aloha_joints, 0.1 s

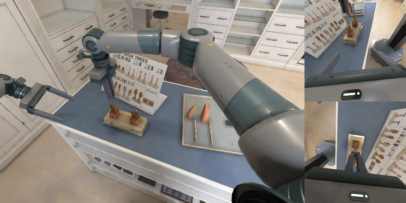R joints 90 12 -91 77 -89 89 15, 672 -4 201, -1 -1 -100, 77 -64 0, 11. L joints 76 29 -90 36 139 -90 73, 721 221 134, -24 -75 -62, -95 30 0, 128. Torso joints 814. Base. Head -19 46. Camera 134 -25 680, 65 -23 -72, -33 -95 0
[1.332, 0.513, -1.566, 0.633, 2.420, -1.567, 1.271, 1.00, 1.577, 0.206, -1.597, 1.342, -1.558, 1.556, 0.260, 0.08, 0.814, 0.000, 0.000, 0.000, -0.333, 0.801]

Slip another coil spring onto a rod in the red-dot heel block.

[1.332, 0.513, -1.566, 0.633, 2.420, -1.567, 1.271, 1.00, 1.570, 0.206, -1.600, 1.343, -1.564, 1.550, 0.261, 0.00, 0.814, 0.000, 0.000, 0.000, -0.332, 0.801]
